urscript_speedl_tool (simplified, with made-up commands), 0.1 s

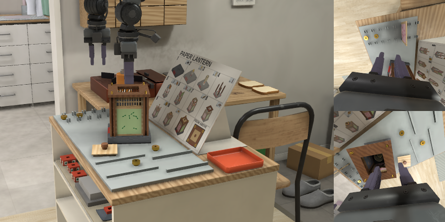R -117 369 1485, 0 100 0, 11 0 -99, 49. L -250 368 1730, 0 100 0, 99 0 11, 31. Base. Camera 1362, 0 31 95, 100 -2 0

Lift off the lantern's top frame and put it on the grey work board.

right: speedl(in_tool([0.005, 0.000, 0.096, 0.00, 0.00, 0.00]), a=5)
right: rq_move(121)
left: speedl(in_tool([0.000, 0.000, 0.000, 0.00, 0.00, 0.00]), a=5)
left: rq_move(170)
set_base([0.000, 0.000, 0.00])
